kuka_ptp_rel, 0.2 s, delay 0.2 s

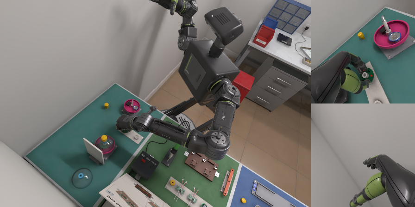R joints 11 135 52 138 -131 58 -2, 340 -96 568, 71 70 5, 62 -65 43, 96, tips 15 -12 123, 21 106 124, 4 106 125, -13 107 122, -28 104 102. L joints 98 45 -110 96 100 -39 -9, 524 138 30, -1 0 -100, -58 82 0, 22, tips 15 -28 124, 23 -65 125, 6 -65 125, -10 -40 66, -22 -39 60. Torso joints 312. Base. Camera 682 552 856, -36 -50 -79, -91 36 19

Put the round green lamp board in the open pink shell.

L: GRIP(14.3)
L: SET_thumb({thumb_x 0.0, thumb_y 2.0, thumb_z 0.1})
L: SET_index({index_x 0.1, index_y 3.2, index_z 0.1})
L: SET_middle({middle_x 0.0, middle_y 3.3, middle_z 0.1})
